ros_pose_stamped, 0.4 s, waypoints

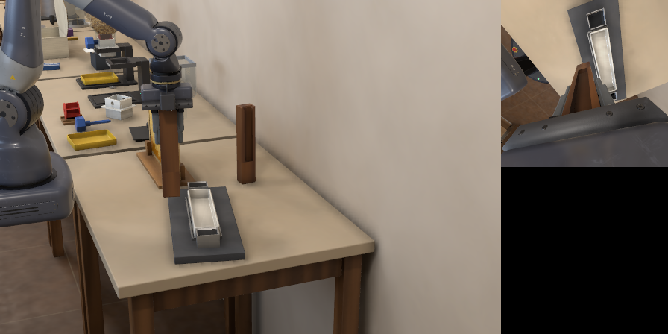R 386 -138 212, 0 1 -100, 99 -17 0, 40. Base. Camera 34 -1810 777, 29 89 -35, 95 -31 -1
pose: {position: {x: 0.3862, y: -0.1375, z: 0.2123}, orientation: {x: -0.764, y: -0.645, z: -0.004, w: 0.002}}
gripper: {position: 0.0399}
base: {forward: 0.0000, left: 0.0000, turn_left: 0.000}

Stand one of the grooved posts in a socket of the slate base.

pose: {position: {x: 0.4253, y: -0.2996, z: 0.2144}, orientation: {x: -0.767, y: -0.641, z: -0.001, w: -0.001}}
gripper: {position: 0.0300}
base: {forward: 0.0001, left: 0.0002, turn_left: -0.001}
